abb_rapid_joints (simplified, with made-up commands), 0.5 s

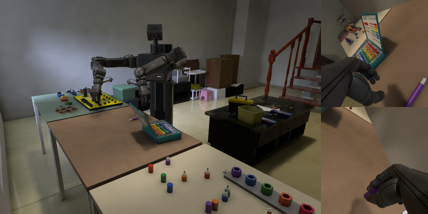R joints 93 44 -99 86 70 -54 41, 643 -202 108, -1 0 -100, 99 17 -1, 3, tips 13 30 105, 20 46 106, 5 46 105, -8 36 48, -18 35 43. L joints 111 15 -124 86 77 -75 111, 605 102 109, -1 0 -100, -77 -63 1, 22, tips 13 -22 104, 20 -57 105, 6 -57 105, -8 -33 55, -18 -33 50. Torso joints 608. Base. Camera 1815 609 517, -90 -29 -31, -31 95 0
T_ROB_R: MoveAbsJ [93.3,43.7,-98.7,85.7,70.1,-53.6,40.5], v10, fine, tool0;
T_ROB_R: g_MoveTo 3.1;
T_ROB_R: Set_thumb [13.0,30.4,104.7];
T_ROB_R: Set_index [20.3,46.3,106.4];
T_ROB_R: Set_middle [4.5,45.8,105.2];
T_ROB_R: Set_ring [-8.3,35.8,48.3];
T_ROB_R: Set_little [-18.0,34.7,43.4];
T_ROB_L: MoveAbsJ [111.0,15.2,-124.5,85.9,76.9,-74.9,111.5], v10, fine, tool0;
T_ROB_L: g_MoveTo 22.0;
T_ROB_L: Set_thumb [12.8,-22.1,104.2];
T_ROB_L: Set_index [19.5,-56.6,104.8];
T_ROB_L: Set_middle [5.6,-56.7,105.1];
T_ROB_L: Set_ring [-8.1,-33.3,55.4];
T_ROB_L: Set_little [-18.1,-33.1,49.7];
Set_torso [607.9];
Set_base [0.0,0.0,0.0];

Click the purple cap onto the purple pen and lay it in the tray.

T_ROB_R: MoveAbsJ [90.2,41.4,-99.1,80.9,69.0,-49.9,38.9], v80, fine, tool0;
T_ROB_R: g_MoveTo 0.0;
T_ROB_R: Set_thumb [13.5,39.3,101.8];
T_ROB_R: Set_index [18.3,38.9,103.1];
T_ROB_R: Set_middle [5.3,43.1,103.7];
T_ROB_R: Set_ring [-8.4,35.9,48.2];
T_ROB_R: Set_little [-17.8,34.7,43.2];
T_ROB_L: MoveAbsJ [103.1,-0.3,-127.5,66.9,84.7,-79.3,121.8], v200, fine, tool0;
T_ROB_L: g_MoveTo 21.8;
T_ROB_L: Set_thumb [13.1,-22.1,104.5];
T_ROB_L: Set_middle [5.7,-56.8,105.1];
T_ROB_L: Set_ring [-8.1,-33.4,55.4];
T_ROB_L: Set_little [-18.0,-33.1,49.4];
Set_base [-0.1,-0.1,0.0];
